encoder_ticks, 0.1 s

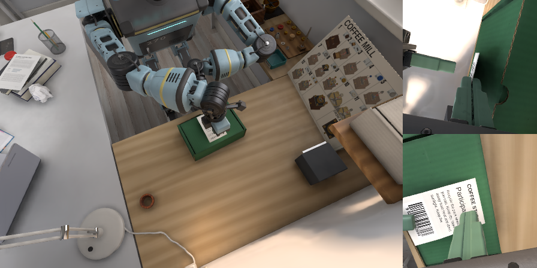R joints 136 -3 -96 44 102 -93 -46, 645 0 122, 0 1 -100, 100 5 0, 0. L joints 103 23 -92 123 -17 -89 0, 555 4 96, 97 -20 -12, -13 -2 -99, 0. Torso joints 263. Base. Camera 934 -140 816, -39 11 -91, 41 91 -6
3601,2012,954,2547,3212,993,1521,0,3217,2307,996,3446,1857,1036,2052,0,263,0,0,2048

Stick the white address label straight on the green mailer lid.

3586,2017,952,2558,3203,1006,1526,0,3211,2307,991,3444,1849,1038,2055,0,263,0,0,2048
